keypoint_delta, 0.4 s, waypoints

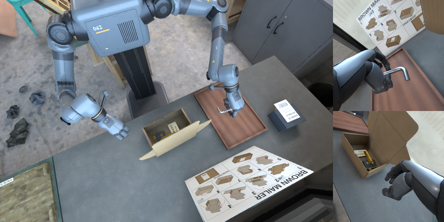R -265 722 209, -1 100 0, 79 1 -61, 23, tips 17 27 123, 25 67 125, 6 67 125, -14 67 121. L 279 784 316, 3 100 -4, -49 5 87, 0, tips 16 -33 107, 25 -55 108, 6 -44 64, -13 -42 57. Base. Camera 1690, -6 92 38, 100 7 0

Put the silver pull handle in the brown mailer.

R500500500496500503503500497t500500500i500500500m500500500r500500500 L346478530510499481511495482t502495498i500505497m500500500r500500500 B500500500
